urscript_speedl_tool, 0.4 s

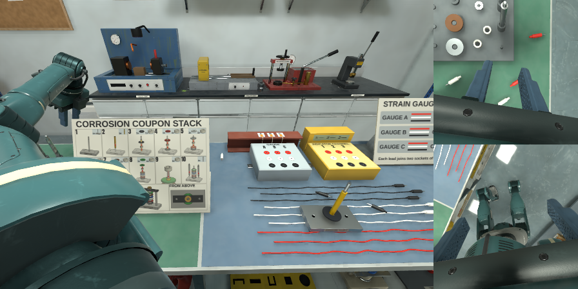R 292 52 55, 0 100 0, 72 0 -69, 110. L -536 284 581, -46 88 7, 19 2 98, 38. Base. Head 44 34. Camera 501, 0 56 83, 100 0 0

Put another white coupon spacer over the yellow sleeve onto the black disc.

speedl(in_tool([0.000, 0.000, 0.000, 0.00, 0.00, 0.00]), a=5) # right
rq_move(0) # right
speedl(in_tool([0.066, -0.171, 0.137, 0.33, 0.02, -0.64]), a=5) # left
rq_move(168) # left
set_base([0.000, 0.000, 0.000])
set_head([0.00, 0.00])
